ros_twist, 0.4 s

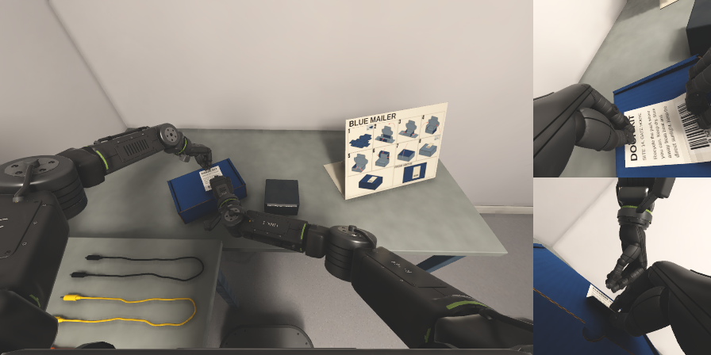R 568 179 97, 62 31 -72, 65 30 70, 0, tips 12 32 104, 18 42 105, 2 43 105, -11 41 102, -23 40 92. L 644 222 110, -11 -3 -99, -76 65 7, 0, tips 12 -36 105, 18 -44 106, 3 -42 106, -10 -42 102, -23 -44 92. Base. Head 0 50. Camera 132 1 666, 64 0 -77, 0 -100 0

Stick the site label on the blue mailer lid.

right_twist: {linear: {x: 0.000, y: 0.000, z: 0.000}, angular: {x: 0.00, y: 0.00, z: 0.00}}
right_gripper: {position: 0.000}
right_thumb: {thumb_x: 0.003, thumb_y: -0.001, thumb_z: 0.000}
right_index: {index_x: 0.000, index_y: 0.000, index_z: 0.000}
right_middle: {middle_x: 0.002, middle_y: 0.001, middle_z: 0.003}
right_ring: {ring_x: 0.000, ring_y: 0.000, ring_z: 0.000}
right_little: {little_x: 0.000, little_y: 0.000, little_z: 0.000}
left_twist: {linear: {x: 0.012, y: -0.010, z: -0.023}, angular: {x: 0.02, y: 0.00, z: -0.02}}
left_gripper: {position: 0.000}
left_thumb: {thumb_x: 0.000, thumb_y: 0.000, thumb_z: 0.000}
left_index: {index_x: 0.000, index_y: 0.000, index_z: 0.000}
left_middle: {middle_x: 0.000, middle_y: 0.000, middle_z: 0.000}
left_ring: {ring_x: 0.000, ring_y: 0.000, ring_z: 0.000}
left_little: {little_x: 0.000, little_y: 0.000, little_z: 0.000}
cmd_vel: {linear: {x: 0.000, y: 0.000}, angular: {z: 0.000}}
head: {pan: 0.00, tilt: 0.00}
